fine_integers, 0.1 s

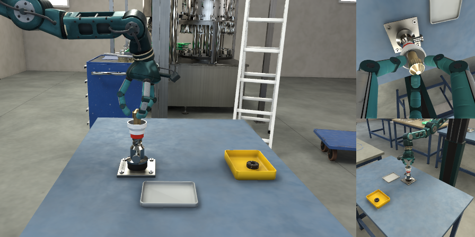R 654 -76 178, -18 -20 -96, -68 -68 27, 37, tips 0 -28 152, 23 13 152, -22 13 151. Base. Camera 646 -929 416, 14 95 -28, 99 -14 3
65356,-7578,17841,26648,-10991,-1302,3663,0,-2754,15153,2311,1334,15165,-2218,1280,15130,0,0,0

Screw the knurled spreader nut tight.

65396,-7616,17933,28391,-3833,-224,4698,0,-3267,15227,2796,1652,15246,-2748,1525,15211,24,0,-4
